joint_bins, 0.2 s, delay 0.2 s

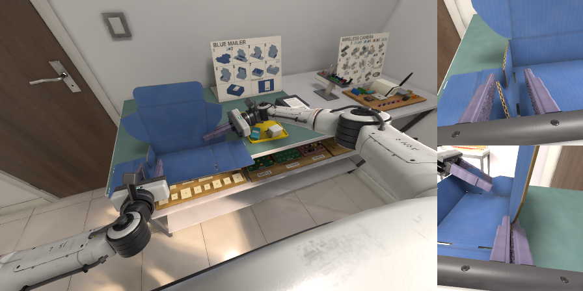R joints 70 38 -94 56 -12 67 -106, 557 -98 906, 0 96 -27, 100 -1 -4, 3. L joints 46 39 -89 129 -18 -89 -91, 486 119 895, 91 -1 -41, -1 -100 0, 50. Torso joints 359. Base. Head -17 49. Camera 143 -23 1325, 63 -20 -75, -30 -95 0

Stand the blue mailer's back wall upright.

128 128 128 129 128 127 128 2 133 124 134 121 144 132 123 99 128 128 128 128 128 128
